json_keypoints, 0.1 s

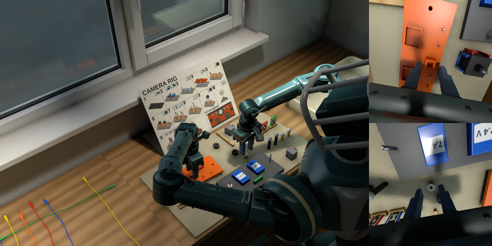R 464 -62 57, 0 0 -100, 0 100 0, 32. L 497 188 75, 0 -5 -100, -99 12 0, 36. Base. Camera -318 773 1188, 62 -43 -65, -61 -79 -5
{"right": {"points": [463.6, -61.9, 176.9, 463.9, -88.4, 56.9, 463.8, -36.3, 56.8]}, "left": {"points": [496.9, 193.3, 194.8, 468.9, 191.0, 74.9, 524.4, 184.2, 75.1]}, "base": [0.0, 0.0, 0.000]}

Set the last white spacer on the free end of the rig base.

{"right": {"points": [463.7, -61.6, 176.8, 464.0, -88.3, 56.9, 463.9, -36.1, 56.7]}, "left": {"points": [497.3, 193.7, 192.5, 469.7, 191.0, 72.5, 525.2, 184.4, 72.9]}, "base": [-0.2, 0.2, 0.000]}
